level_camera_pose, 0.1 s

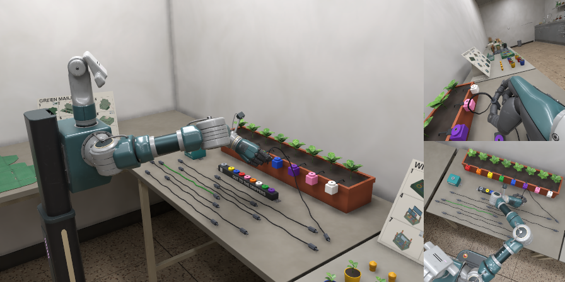R 204 651 1503, 81 58 13, 24 -12 -97, 2, tips 17 34 106, 19 57 108, 7 45 62, -10 44 55, -22 42 50. Base. Camera 836, -1 35 94, 100 4 0
R551663626581558513524488403002t500500500i500500500m500500500r500500500l500500500 B500500500

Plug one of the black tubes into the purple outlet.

R550677633582556512519492402000t500510495i503487492l501500501
